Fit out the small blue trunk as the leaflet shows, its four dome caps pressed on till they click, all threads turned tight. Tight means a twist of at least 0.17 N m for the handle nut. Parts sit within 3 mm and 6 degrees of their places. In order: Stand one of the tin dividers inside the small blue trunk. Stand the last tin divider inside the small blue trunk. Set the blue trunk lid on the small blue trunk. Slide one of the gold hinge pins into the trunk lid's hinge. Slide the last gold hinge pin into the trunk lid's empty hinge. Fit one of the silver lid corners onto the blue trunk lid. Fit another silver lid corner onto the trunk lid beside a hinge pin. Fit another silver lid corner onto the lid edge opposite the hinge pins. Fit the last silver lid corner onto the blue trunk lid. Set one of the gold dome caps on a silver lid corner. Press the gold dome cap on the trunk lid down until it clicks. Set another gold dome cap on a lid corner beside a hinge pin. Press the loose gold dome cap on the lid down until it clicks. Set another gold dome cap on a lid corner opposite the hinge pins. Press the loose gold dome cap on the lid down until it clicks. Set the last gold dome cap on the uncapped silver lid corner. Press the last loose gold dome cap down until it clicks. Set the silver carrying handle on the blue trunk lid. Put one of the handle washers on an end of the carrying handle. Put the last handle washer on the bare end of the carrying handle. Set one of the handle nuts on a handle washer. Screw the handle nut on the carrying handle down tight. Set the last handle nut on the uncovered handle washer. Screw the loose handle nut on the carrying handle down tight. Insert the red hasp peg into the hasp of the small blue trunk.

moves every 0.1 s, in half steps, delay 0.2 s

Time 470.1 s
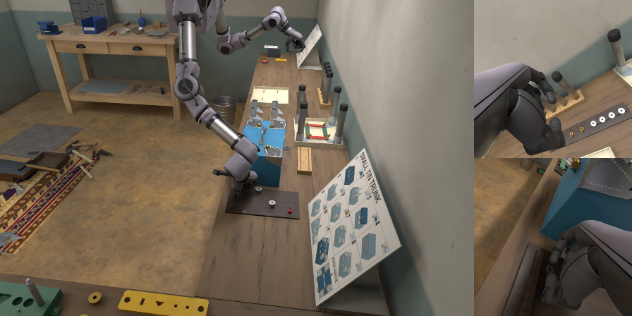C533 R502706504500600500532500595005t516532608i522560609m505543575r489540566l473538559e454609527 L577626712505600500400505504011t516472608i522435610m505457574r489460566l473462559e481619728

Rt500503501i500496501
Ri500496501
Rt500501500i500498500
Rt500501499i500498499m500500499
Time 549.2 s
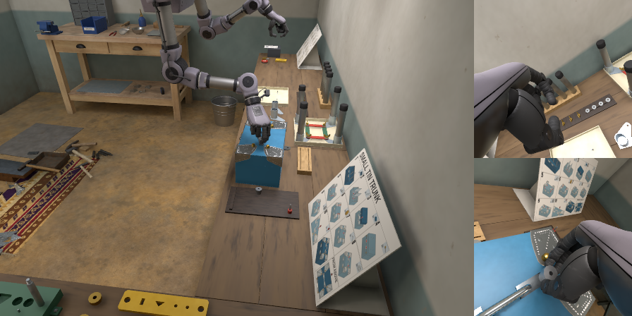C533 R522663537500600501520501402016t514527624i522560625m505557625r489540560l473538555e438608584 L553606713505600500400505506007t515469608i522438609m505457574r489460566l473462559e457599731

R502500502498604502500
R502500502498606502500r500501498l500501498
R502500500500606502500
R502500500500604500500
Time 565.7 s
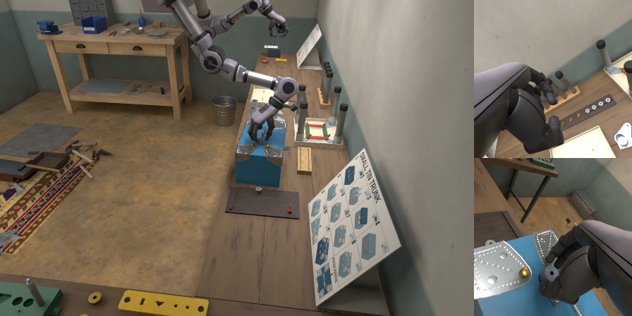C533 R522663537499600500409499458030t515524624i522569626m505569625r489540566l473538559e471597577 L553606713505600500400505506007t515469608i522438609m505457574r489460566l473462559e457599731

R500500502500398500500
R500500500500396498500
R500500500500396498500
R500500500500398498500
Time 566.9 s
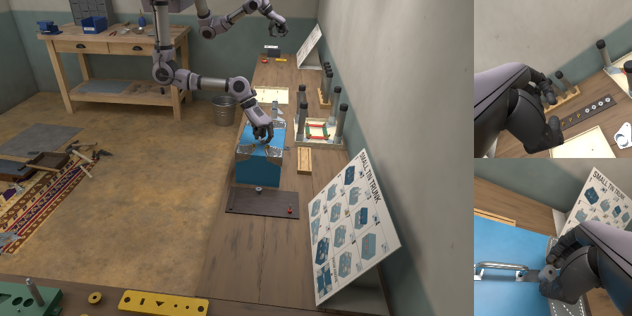C533 R522663538499600499590501456030t515524624i522569626m505569625r489540566l473538559e422607569 L553606713505600500400505506007t515469608i522438609m505457574r489460566l473462559e457599732

R500500500504418497500
R502500500504440497500
R502500502504468499500
hold
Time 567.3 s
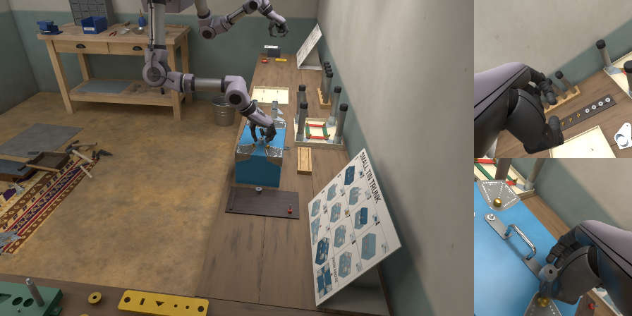C533 R522663537500600499598500521030t515524624i522569626m505569625r489540566l473538559e422603553 L553606713505600500400505506007t515469608i522438609m505457574r489460566l473462559e457599731

hold
hold
Rt500501500i500496499m500498500
R500500502t500504500i499493499m500495500
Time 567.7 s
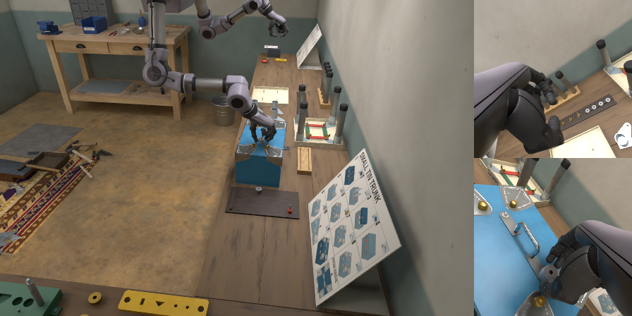C533 R522663538500600500596500529030t515524624i522569626m505569625r489540566l473538559e423602552 L553606713505600500400505506007t515469608i522438609m505457574r489460566l473462559e457599731

Rt500504500m500495500
Rt500504500i500496500m500495500
Rt500499500i500496500m500495500
Rm500495500
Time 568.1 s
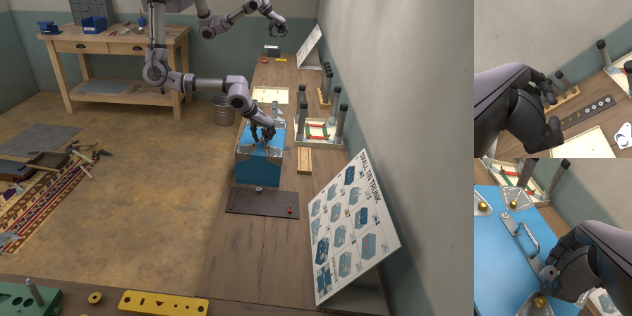C533 R522663538500600500596500529022t515527624i522563625m505564625r489540566l473538559e423602552 L553606713505600500400505506007t515469608i522438609m505457574r489460566l473462559e457599731

Ri500501500m500495500
R500502500500502500500m500497500
R500502500500520500500t501508498i500497499m500498498
R500500500500544500500t501514497i499494498m500496497r500500497l500500497
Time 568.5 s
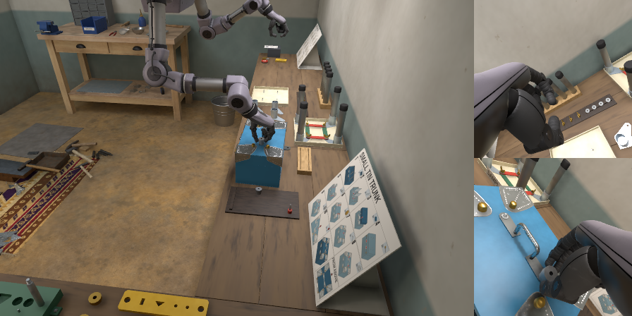C533 R522663538500600500596500529021t515525624i522562625m505560626r489540566l473538559e423602552 L553606713505600500400505506007t515469608i522438609m505457574r489460566l473462559e457599731

R500500500500572502500t501512498
R500500500498594502500t501512498i500495499m500494498r500500497
R502500500498602500500t502513497i499494499r500500497l500500498
R502500500498604500500t502515496i499493498m500492497l500500498
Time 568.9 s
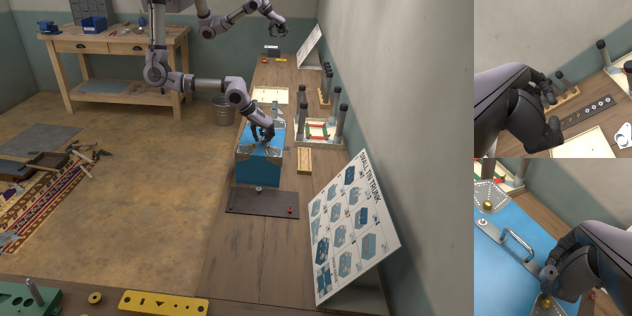C533 R522663538499600501598501479018t514528624i522561625m505560625r489540563l473538557e421606564 L553606713505600500400505506007t515469608i522438609m505457574r489460566l473462559e457599731

R502500500498604500500t503516495i499492497m500491496r500500497l500500498
R500500500496606501500t502516495r500501497l500501498
R500500498496604501500l500501498
R502500498498604502500r500501498l500501498
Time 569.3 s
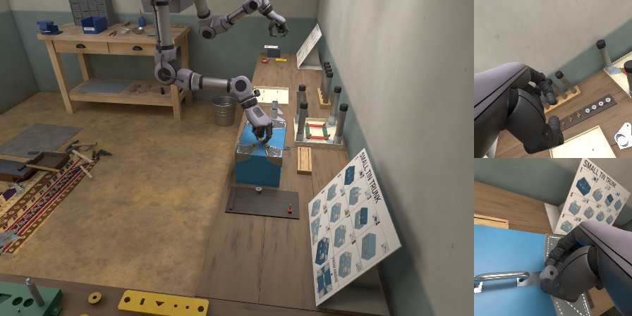C533 R522663537500600501555501417017t515528624i522560625m505560625r489540559l473538554e430608581 L553606713505600500400505506007t515469608i522438609m505457574r489460566l473462559e457599731

R502500500498606502500
R500500500498604502500
R500500500498604502500i500494498r500501499l500501499
R500500500500606502500
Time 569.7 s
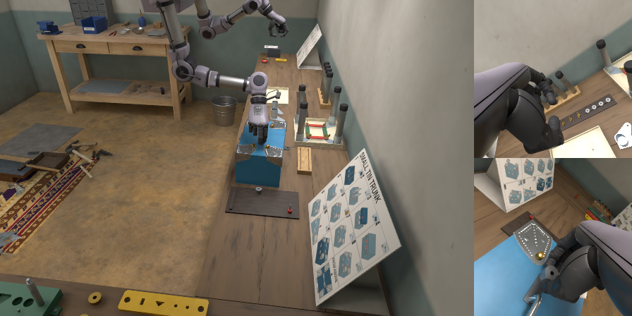C533 R522663537500600501481501402017t514528624i522560624m505560625r488541557l473539552e448606585 L553606713505600500400505506007t515469608i522438609m505457574r489460566l473462559e457599731

R500500500500602502500
R500500500500600502500r500501499
R500498500500584502500
R500498500500562502500
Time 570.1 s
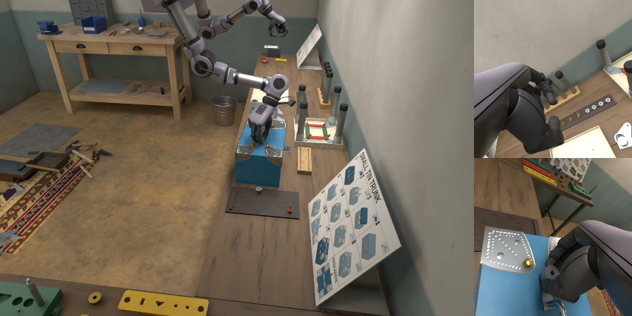C533 R522663537500600500418500442016t514529624i522560625m505560625r488542556l472540551e467599579 L553606713505600500400505506007t515469608i522438609m505457574r489460566l473462559e457599731

R502498500500532502500
hold
hold
hold
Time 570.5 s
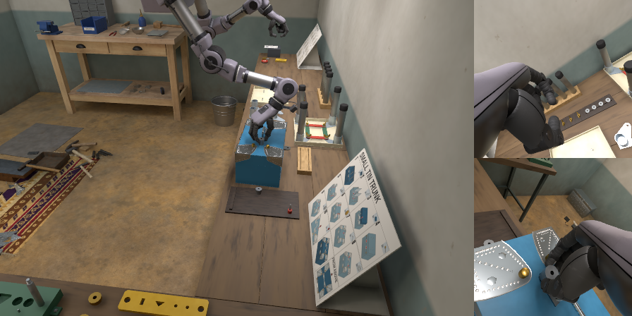C533 R521663537499600500405499468017t514529624i522560625m505561625r488543556l472540551e474595575 L553606713505600500400505506007t515469608i522438609m505457574r489460566l473462559e457599731

Rt501508498i500496499m500495498
Rt500499500i500499500m500499500
Ri500501500m500501500
hold
Rt500499500i500501500m500501500
Ri500501500
Rt500496500i500504500m500504499
Rt500497500
Rt500499500
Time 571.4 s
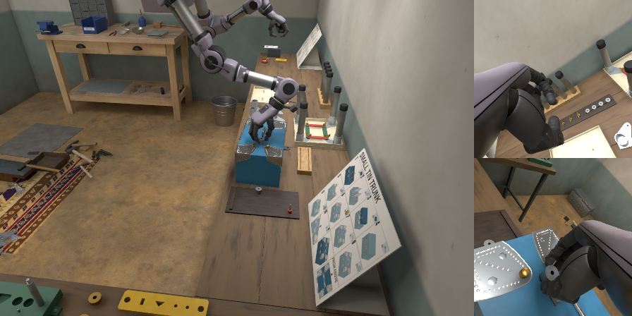C533 R522663537499600500405499468022t514527624i522563625m505564626r488543556l472540551e474595575 L553606713505600500400505506007t515469608i522438609m505457574r489460566l473462559e457599731

Ri500503500m500503500r500498504l500499503
Rr500499505l500499504
R498498500t501500500i500502500r500499505l500499505
Rr500499506l500499504
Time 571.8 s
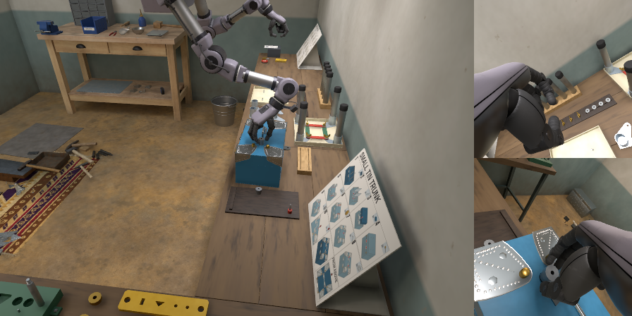C533 R522663537499600500405499468028t514525624i522567625m505568625r488541558l472539553e474595575 L553606713505600500400505506007t515469608i522438609m505457574r489460566l473462559e457599731

Rr500499505l500499504
R502500500500488500500i500501500r500499504
R502500500500468500500
R500500500500440498500
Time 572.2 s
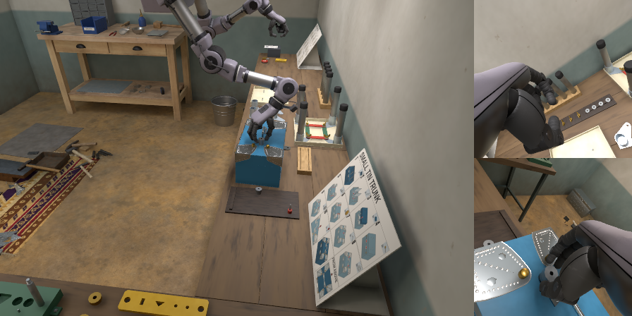C533 R522663537499600500406499467029t515525624i522568625m505569625r489540565l473538559e473596576 L553606713505600500400505506007t515469608i522438609m505457574r489460566l473462559e457599731

R500500500500412498500
R500502502500396500500
R502502502500392500500
R502500502500392498500
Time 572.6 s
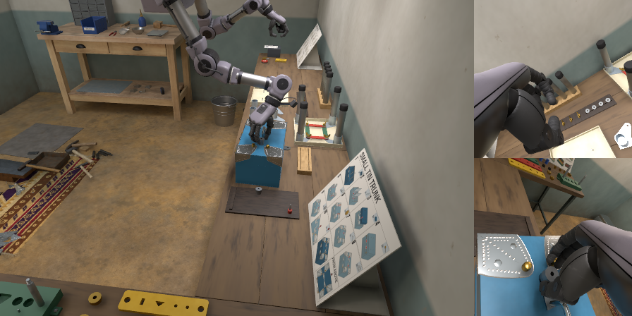C533 R522663537500600501435500424029t515525624i522569625m505569625r489540566l473538559e460603582 L553606713505600500400505506007t515469608i522438609m505457574r489460566l473462559e457599731

R500500502500390498500
R498500500500392498500
R500500500499392496500
R500498502499390496500
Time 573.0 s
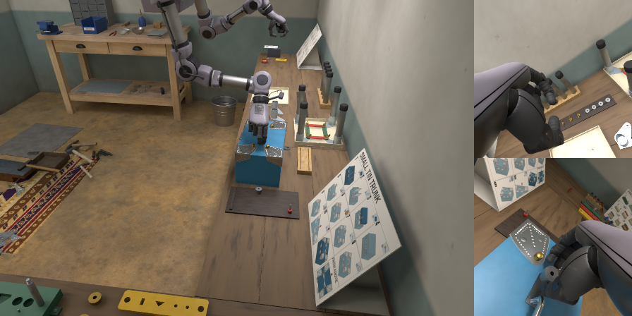C533 R522663537498600501510501401029t515525624i522569625m505569625r489540566l473538559e439608584 L553606713505600500400505506007t515469608i522438609m505457574r489460566l473462559e457599732

R500498502500388498500
R500498500502390498500
R500498500502390498500
R500498500502392498500
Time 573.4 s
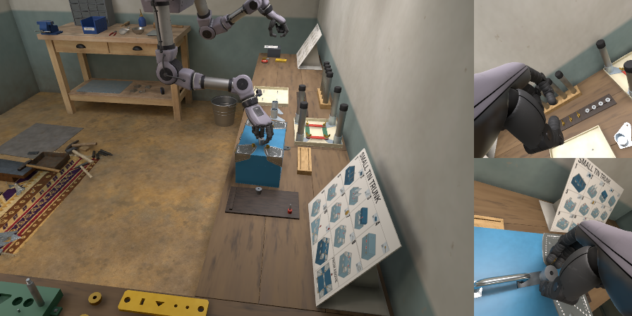C533 R522663538498600500580501440029t515525624i522569625m505569625r489540566l473538559e424608574 L553606713505600500400505506007t515469608i522438609m505457574r489460566l473462559e457599732

R500498500504392497500
R500498500504404497500
R500500500504424499500
R500502502504450499500
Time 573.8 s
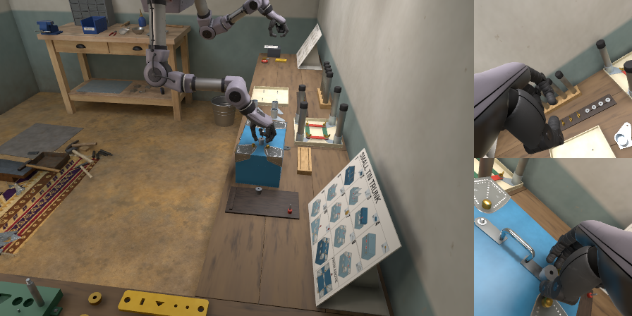C533 R522663538499600499599501516029t515525624i522569625m505569625r489540566l473538559e422603554 L553606713505600500400505506007t515469608i522438609m505457574r489460566l473462559e457599731

hold
R500500500502494500500
hold
hold
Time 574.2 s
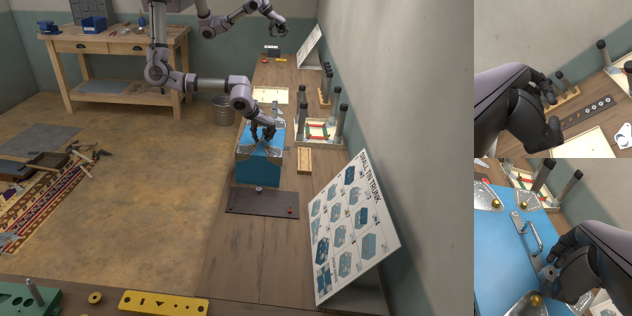C533 R522663538500600500590500544029t515525624i522569625m505569625r489540566l473538559e425601549 L553606713505600500400505506007t515469608i522438609m505457574r489460566l473462559e457599731

R500502500500488500500t500502500i500498500m500497500
R500502500500476500500t500506500i499494500m500493500
R502500498500482500500t500509500i499491500m500490500
R500502498t500498500i500496500m500495500
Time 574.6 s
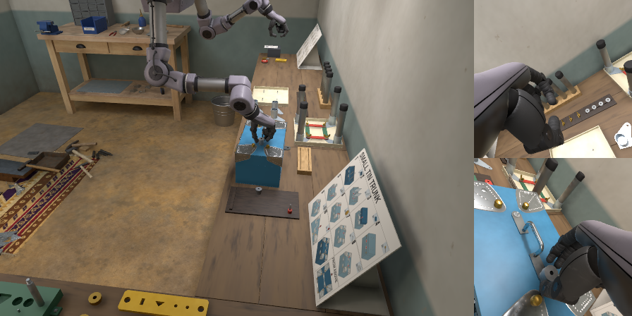C533 R522664538500600500587500550027t515526624i522568625m505567625r489540566l473538559e427601547 L553606713505600500400505506007t515469608i522438609m505457574r489460566l473462559e457599731

Ri500496500m500496500
Rt501512497i500495499m500496498r500500499l500500499
Rt502525492i499490496m500490495r500500497l500500497
R498500500500502500500t503534487i499486494m500487492
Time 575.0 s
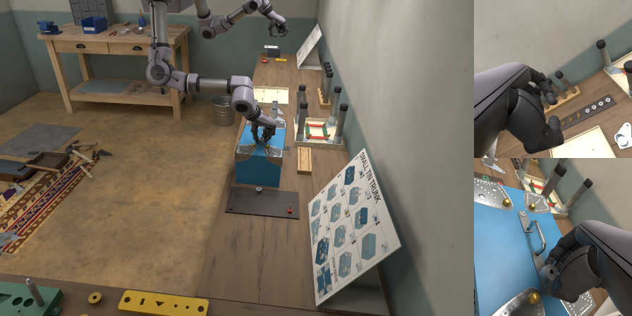C533 R522664538500600500584500555021t515525624i522562625m505560625r489540566l473538559e428600547 L553606713505600500400505506007t515469608i522438609m505457574r489460566l473462559e457599731

R500500502500522500500t504531488i499485494m500486493r500500497l500500498
R502498502500546500500i499484494r500500497l500500498
R500500502500572500500l500500498
R502500502500594500500t506530488r500500497l500500498
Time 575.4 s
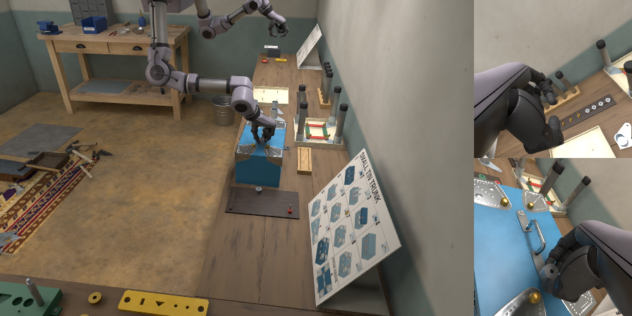C533 R522664538500600500590500545015t513530624i522561625m505559624r489540562l473538556e425602550 L553606713505600500400505506007t515469608i522438609m505457574r489460566l473462559e457599731

R502500502500604500500
R502500502498608500500i499485494r500501497l500501498
R502500502498608500500
R502500502498606500500t506529489i499486495m500488494r500501498l500501498
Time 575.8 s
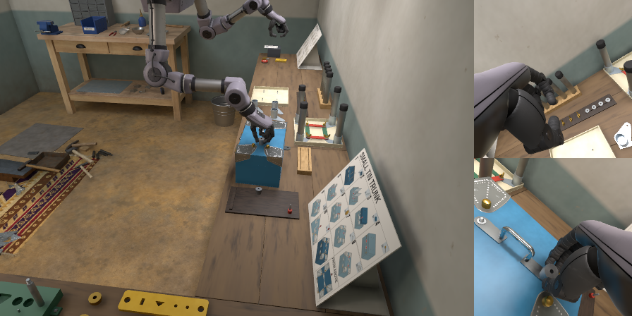C533 R522664537499600501597501477015t514530624i522561625m505559624r489540559l473538554e422607568 L553606713505600500400505506007t515469608i522438609m505457574r489460566l473462559e457599731

R502500502498606500500
R504500501496602501500
R504498499496584501500t506528489r500502499l500501499
R504498499498564500500m500489495
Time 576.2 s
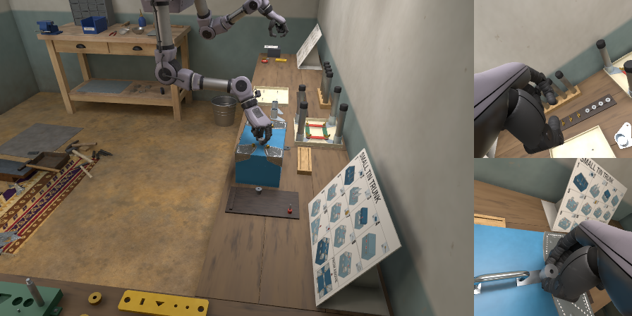C533 R522664537499600501552502415015t514530624i522561625m505559624r488541557l472539552e433608582 L553606713505600500400505506007t515469608i522438609m505457574r489460566l473462559e457599731

R504498499498536500500
Rt507527490
Rt508527490
hold
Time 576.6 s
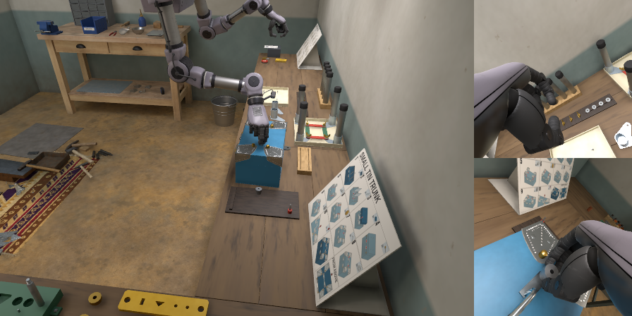C533 R522664537499600500516500401015t513530624i522561625m505559625r488543556l472540551e440608585 L553606713505600500400505506007t515469608i522438609m505457574r489460566l473462559e457599731

hold
hold
hold
R506498499500508498500
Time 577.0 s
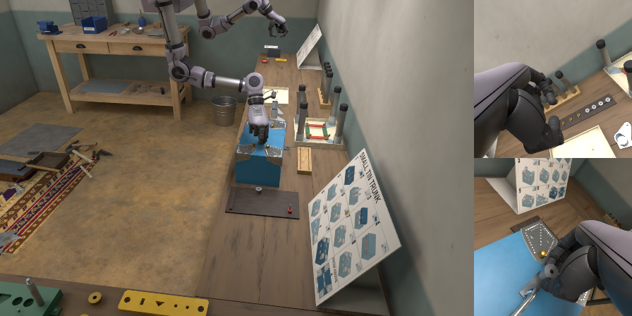C533 R521664537499600500516500401015t514530624i522561625m505559625r488543556l472540551e440608585 L553606713505600500400505506007t515469608i522438609m505457574r489460566l473462559e457599731

R506498499500518498500
R506500499500528500500
R506500497500536500500
R504498497500540500500
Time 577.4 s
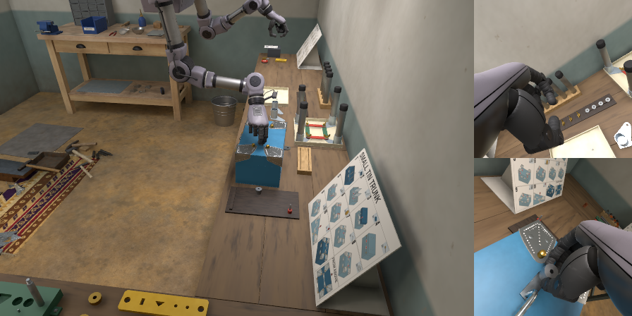C533 R521664537499600500508500400015t514530624i522561625m505559625r488543556l472540551e443607585 L553606713505600500400505506007t515469608i522438609m505457574r489460566l473462559e457599731

R504498497500538500500
R504500497498532500500
R504500497498522500500
R504498497500514500500t509527490i499487495m500489495
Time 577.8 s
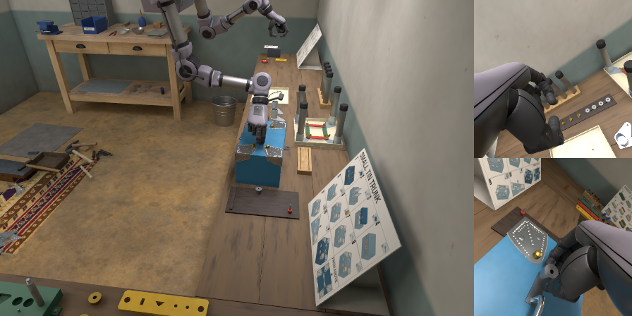C533 R521664537499600501481500402015t513530624i522561625m505559625r488543556l472540551e449606585 L553606713505600500400505506007t515469608i522438609m505457574r489460566l473462559e457599731

hold
hold
R504500497500508498500
R504500497500518498500
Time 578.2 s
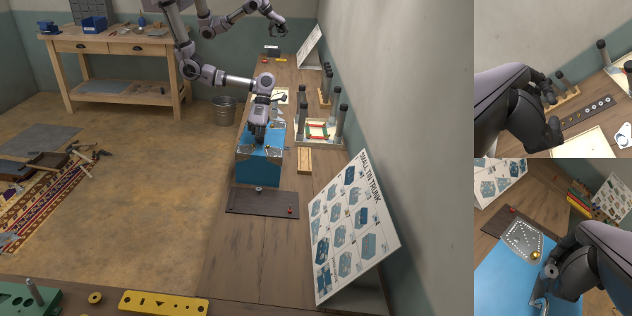C533 R521664537499600501473500404015t514530624i522561625m505559625r488543556l472540551e451606585 L553606713505600500400505506007t515469608i522438609m505457574r489460566l473462559e457599731

R503498495498528500500
R503498495498536500500
R503500495500540500500
R503500495500540500500
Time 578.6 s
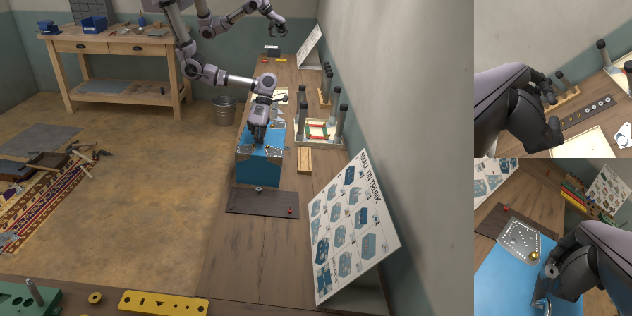C533 R521664537499600500459500409015t514530624i522561625m505559625r488543556l472540551e455604584 L553606713505600500400505506007t515469608i522438609m505457574r489460566l473462559e457599731

R503498495500532500500t510527490m500489495
R501498496500524500500
R501500496498514500500
hold
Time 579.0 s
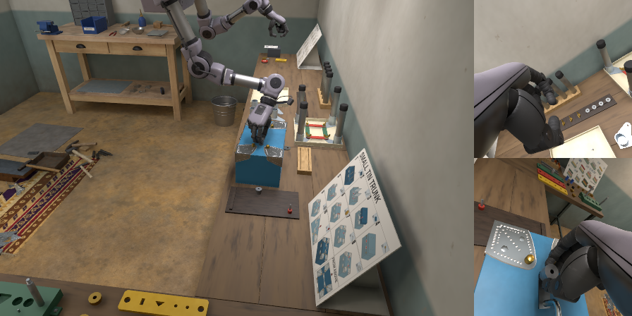C533 R521664537500600501438500421016t513530624i522561625m505559625r488543556l472540551e461602582 L553606713505600500400505506007t515469608i522438609m505457574r489460566l473462559e457599731

Rt512527490i499488496
R503498495500502500500
hold
hold
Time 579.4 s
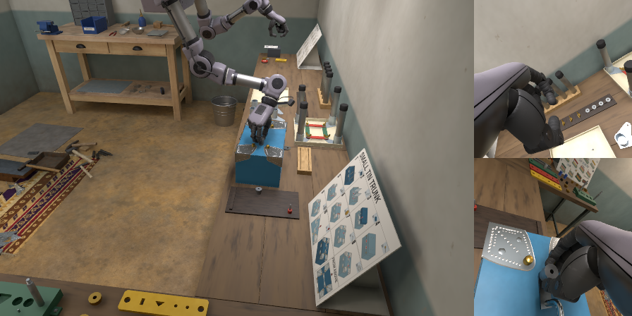C533 R521664537499600500435500424016t514530624i522561625m505559625r488543556l472540551e462602582 L553606713505600500400505506007t515469608i522438609m505457574r489460566l473462559e457599731

hold
hold
hold
hold
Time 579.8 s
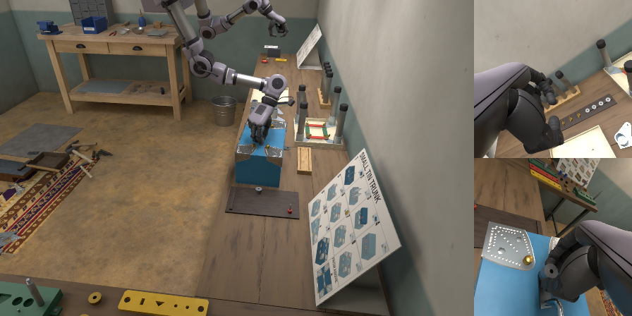C533 R521664538499600501435500424016t514530624i522561625m505559625r488543556l472540551e462602582 L553606713505600500400505506007t515469608i522438609m505457574r489460566l473462559e457599731

R503500493
hold
hold
Rm500490495
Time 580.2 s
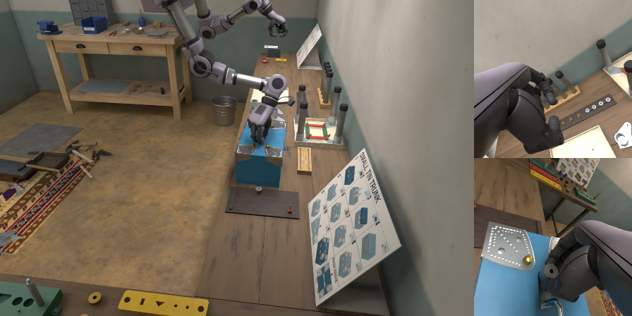C533 R521664538499600501435500424016t515529624i522561625m505559625r488543556l472540551e462602582 L553606713505600500400505506007t515469608i522438609m505457574r489460566l473462559e457599731

hold
R503498493500504500500
R503498493500512500500
R503500493498520498500
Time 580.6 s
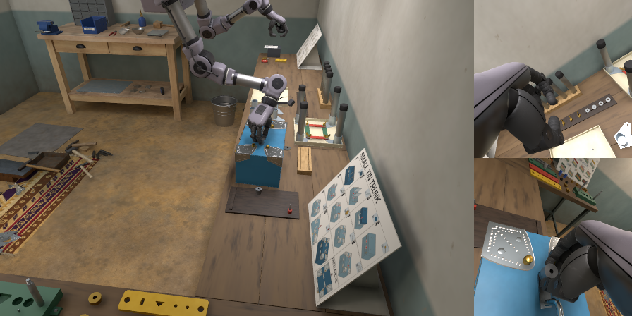C533 R521664538499600501435500424016t515529624i522561625m505559625r488543556l472540551e462602581 L553606713505600500400505506007t515469608i522438609m505457574r489460566l473462559e457599731

R503500493498530498500
R501498494498536500500
R499500496500540502500t506526490
R500500498500538500500t500523491i499490496
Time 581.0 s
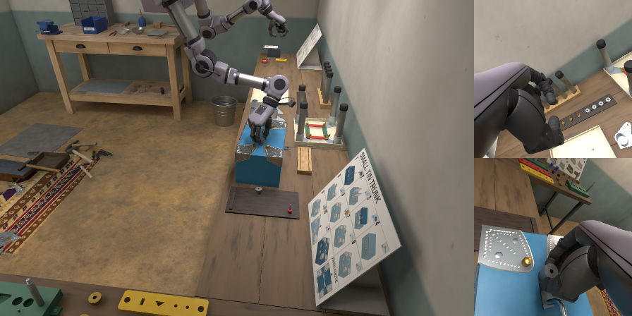C533 R522664537500600500423500436014t521531624i522560625m505560625r488543556l472540551e467599579 L553606713505600500400505506007t515469608i522438609m505457574r489460566l473462559e457599731

R498500498500530500500t500525490m500488494
R498500502502522502500t496515494i499494497m500487494
Rt493511495m500490495
R503498508t493505499
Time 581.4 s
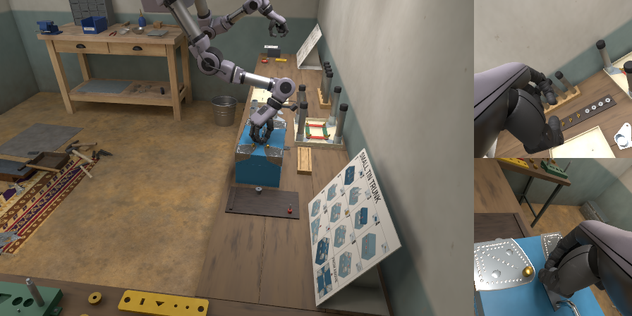C533 R521664536499600500410499456000t525548618i521553622m505558624r488543556l472540551e472597576 L553606712505600499400505506007t515469608i522438609m505457574r489460566l473462559e457599731

Rt494506498i499493498m500490496
R501500508500500500500t494505499
Rt494504499i499492498
Rt494502500m500491497
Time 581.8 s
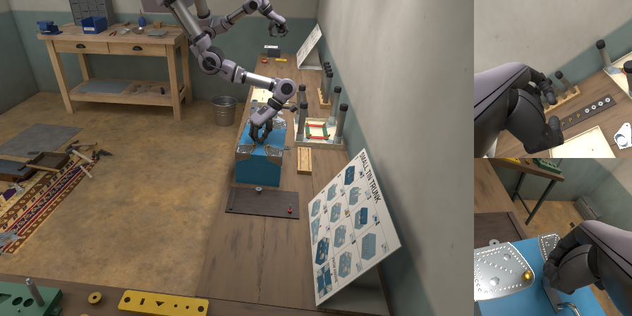C533 R521664536499600500409499459000t523550618i521557624m505557624r488543556l472540551e472596576 L553606713505600500400505506007t515469608i522438609m505457574r489460566l473462559e457599731

Rt494499501i499493498m500493497
Rt494497502i500494498m500494498
Rt493494503i500495499m500495499
R503504508t493491503i500497499m500497499
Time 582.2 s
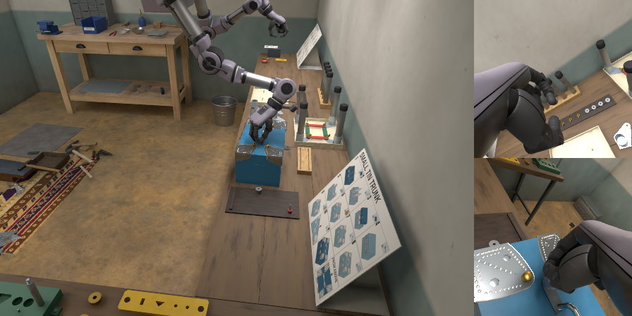C533 R521664536499600500409499459000t523549619i521557625m505556625r488543556l472540551e472596576 L553606713505600500400505506007t515469608i522438609m505457574r489460566l473462559e457599731

Rt493490504i500498499r500500501l500500501e504490501 L500500502e495494495
Rt493489504i500498499m500498499r500499502l500499502e507478503 Le491488491
Rt493489504r500498503l500499503e510468503 Le486480490
Rt493489504i500498500r500498504l500499503e512460502 Le486476488
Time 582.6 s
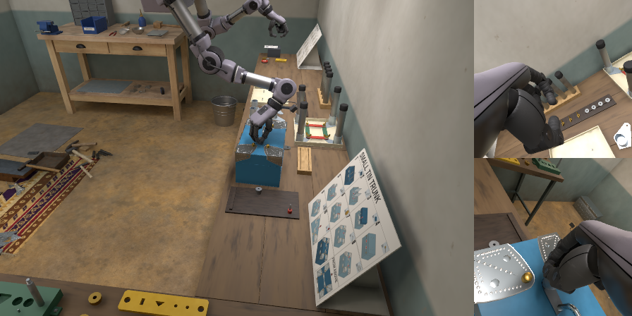C533 R521664535499600500409499459000t522548620i521558625m505556625r488543556l472540551e473594576 L553606712505600500400505506007t515469608i522438609m505457574r489460566l473462559e456597731

Ri500499500m500499500e514458502 Le486476486
Rr500500503l500499502e514462502 L500500502e486478488
R502502512t494492502l500499502e510470503 Le491482491
Rt494492502r500500502e505484503
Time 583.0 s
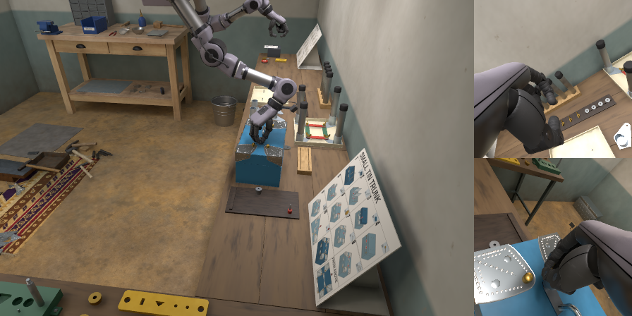C533 R521664535499600500409499459000t521543622i521557625m505557626r489541560l473539555e476585575 L553606712505600499400505506007t515469608i522438609m505457574r489460566l473462559e453592728

Rr500499502l500500502
R501504510i500501500
Rt495493502r500500502
hold
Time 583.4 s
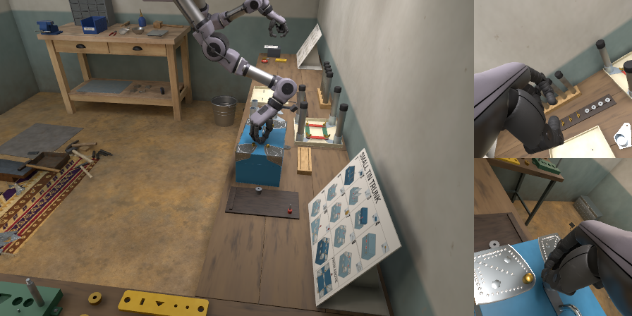C533 R521663535499600500409499460000t520542622i521557625m505557626r489540563l473538557e477583575 L553606712505600500400505506007t515469608i522438609m505457574r489460566l473462559e452591727

Rr500500501
Rl500500501
R501500510
R501490510
